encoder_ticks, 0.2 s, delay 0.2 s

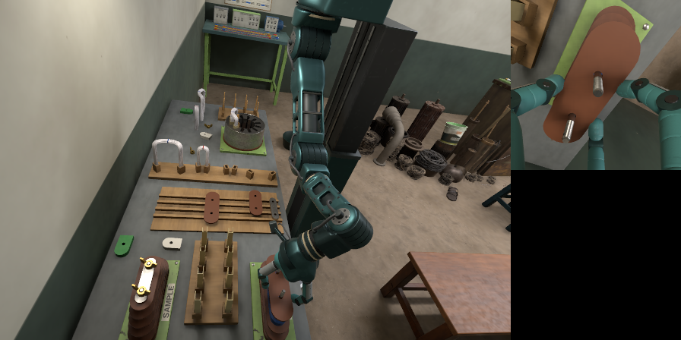R joints -95 42 66 -42 -104 -100, 111 517 108, 0 1 -100, -100 -5 0, 60, tips 0 -47 153, 29 17 152, -29 17 152. Torso joints 710. Base. Camera 284 804 699, -12 -76 -64, -99 2 16
973,2521,2801,1573,862,910,60,0,-47,153,29,17,152,-29,17,152,710,0,0,2048

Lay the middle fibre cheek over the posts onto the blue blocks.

973,2513,2754,1581,904,948,45,0,-37,151,27,15,152,-28,16,152,711,0,0,2048
